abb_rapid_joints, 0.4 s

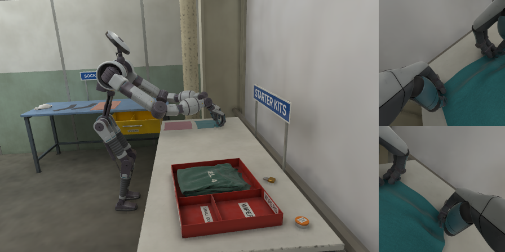R joints 69 14 -45 60 25 -59 26, 940 -79 820, 1 0 -100, 99 11 1, 0, tips 22 56 148, 30 69 152, 6 68 152. L joints 66 18 -41 64 26 -60 23, 933 131 821, 2 0 -100, -100 9 -2, 8, tips 22 -44 153, 30 -71 155, 6 -72 154. Torso joints 509. Base. Camera 641 -2422 1539, 1 96 -29, 100 -2 -4
T_ROB_R: MoveAbsJ [69.2,14.1,-45.2,60.2,25.4,-59.3,25.8], vmax, fine, tool0;
T_ROB_R: g_MoveTo 0.0;
T_ROB_R: Set_thumb [22.4,56.4,148.4];
T_ROB_R: Set_index [29.7,68.8,152.5];
T_ROB_R: Set_middle [5.6,68.2,151.9];
T_ROB_L: MoveAbsJ [66.4,17.6,-41.1,63.9,25.7,-59.8,23.4], vmax, fine, tool0;
T_ROB_L: g_MoveTo 7.6;
T_ROB_L: Set_thumb [21.8,-43.5,152.8];
T_ROB_L: Set_index [29.6,-71.2,154.6];
T_ROB_L: Set_middle [5.7,-71.9,154.4];
Set_torso [509.1];
Set_base [0.0,0.0,0.0];

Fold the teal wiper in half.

T_ROB_R: MoveAbsJ [69.0,14.2,-45.1,60.6,25.4,-59.5,25.9], vmax, fine, tool0;
T_ROB_R: Set_thumb [24.3,70.6,142.8];
T_ROB_R: Set_index [29.7,54.8,147.8];
T_ROB_R: Set_middle [6.7,63.2,151.0];
T_ROB_L: MoveAbsJ [66.3,17.7,-41.1,64.2,25.7,-59.8,23.5], vmax, fine, tool0;
T_ROB_L: g_MoveTo 0.0;
T_ROB_L: Set_thumb [20.9,-47.5,152.8];
T_ROB_L: Set_index [29.6,-63.4,154.7];
T_ROB_L: Set_middle [5.7,-64.0,154.5];
